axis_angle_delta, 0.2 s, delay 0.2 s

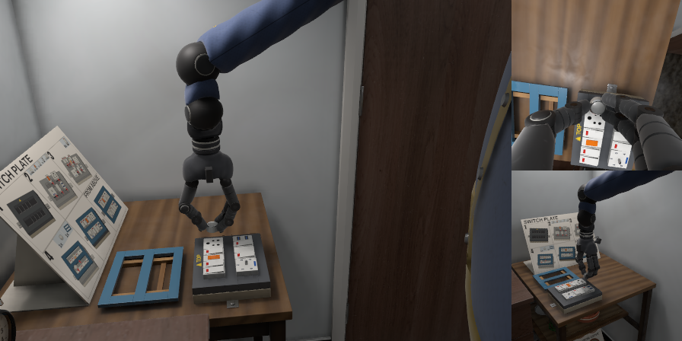R 688 -356 87, 2 -1 -100, -80 -60 -1, 18, tips 0 -22 176, 15 18 178, -15 19 177. Base. Camera 194 372 567, 42 -82 -38, -89 -45 -3

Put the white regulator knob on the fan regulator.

position: -8.8 5.3 0.1; rotation: 0.19 0.22 -0.96 3.0; gripper: 0.3; thumb: 0.0 0.7 -0.2; index: 0.0 -0.6 -0.2; middle: 0.0 -0.5 -0.1
base: 0.0 0.0 0.0
